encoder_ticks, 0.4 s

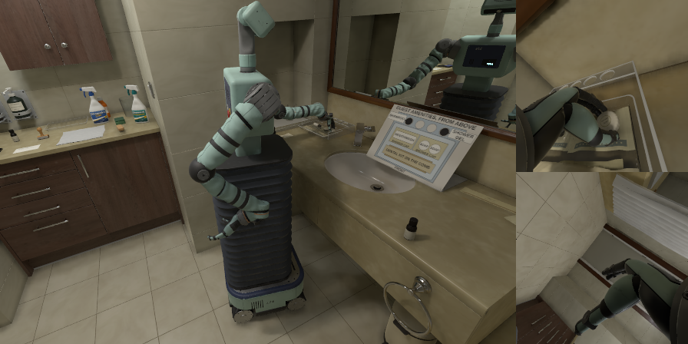R joints -53 12 -14 102 72 -153 161, -211 -230 294, -71 62 -34, -60 -78 -18, 81, tips 13 -10 103, 18 89 104, 3 90 105. L joints 34 24 11 50 20 -52 56, 613 453 376, 26 -18 -95, -70 -71 -6, 36, tips 13 -14 105, 18 -63 106, 3 -63 106. Torso joints 345. Base. Camera -164 -1075 1028, 14 85 -50, 98 -20 -6
1449,2190,1888,3208,2866,311,3877,81,13,-10,103,18,89,104,3,90,105,2439,2325,2171,2621,2277,1454,2683,36,13,-14,105,18,-63,106,3,-63,106,345,0,0,2048

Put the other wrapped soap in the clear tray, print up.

1449,2190,1888,3208,2866,311,3877,81,13,-10,103,18,89,104,3,90,105,2447,2325,2164,2588,2269,1485,2676,21,13,-23,104,18,-59,105,3,-59,105,345,0,0,2048
